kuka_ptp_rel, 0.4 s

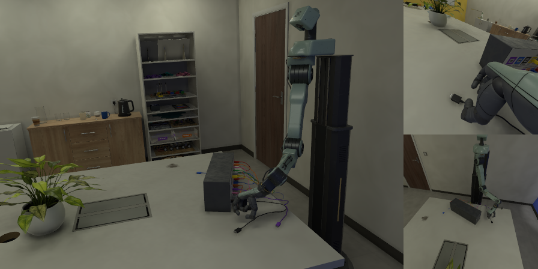R joints -52 17 73 -42 -85 117, 539 343 807, 30 20 -93, 55 -83 0, 19, tips 22 30 129, 23 83 130, 8 52 90, -13 49 79. Torso joints 713. Base. Camera 927 1598 1574, -16 -95 -26, -98 18 -5

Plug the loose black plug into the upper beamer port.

PTP_REL {A1 0.00, A2 -0.07, A3 0.56, A4 0.02, A5 -0.36, A6 -0.32}
GRIP(19.4)
SET_torso({t1 -14.5})
